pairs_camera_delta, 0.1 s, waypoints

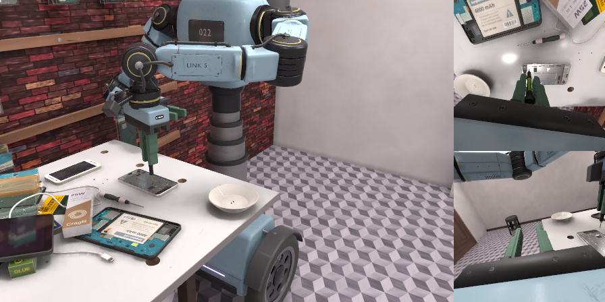R -135 -101 1022, 84 21 -50, -54 34 -77, 28. L -169 14 816, 0 92 40, -65 -30 70, 14. Camera 427, 0 -92 -39

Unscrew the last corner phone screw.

R: position x=+0 y=+0 z=+0 rotation rx=-0.1 ry=+0.0 rz=+0.0 | L: position x=+0 y=+8 z=+3 rotation rx=-0.1 ry=+0.0 rz=+0.0 grip=-14
